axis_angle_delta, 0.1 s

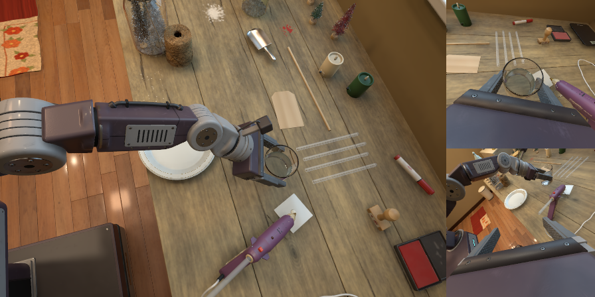R 445 -167 1020, 21 77 -61, 86 -44 -26, 110. L 765 103 858, 70 -24 -68, -32 -95 0, 78. Camera 527 -43 1477, 18 33 -93, 96 -28 9

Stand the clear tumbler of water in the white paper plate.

right position: 0.0 0.0 0.0; rotation: -0.27 -0.96 -0.06 0.1
left position: -0.9 0.6 0.3; rotation: -0.10 -0.99 0.02 0.1; gripper: 6.8
